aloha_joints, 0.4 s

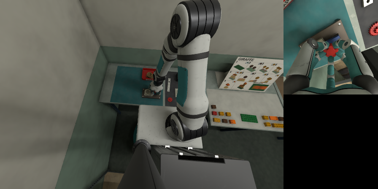R joints -18 36 137 0 7 -167, 374 100 851, 0 0 -100, -100 -8 0, 22, tips 0 -19 146, 18 -6 146, 11 16 146, -11 16 146, -18 -6 146. Torso joints 768. Base. Camera -1 192 1689, 37 2 -93, 7 -100 0
[-0.307, 0.625, 2.389, -0.001, 0.129, -2.911, 0.14, 0.000, -0.019, 0.146, 0.018, -0.006, 0.146, 0.011, 0.016, 0.146, -0.011, 0.016, 0.146, -0.018, -0.006, 0.146, 0.768, 0.000, 0.000, 0.000]

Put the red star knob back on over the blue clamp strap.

[-0.308, 0.651, 2.377, -0.004, 0.114, -2.907, 0.05, 0.000, 0.006, 0.130, -0.016, 0.003, 0.120, -0.007, -0.013, 0.121, 0.008, -0.012, 0.121, 0.014, 0.003, 0.122, 0.768, 0.000, 0.000, 0.000]
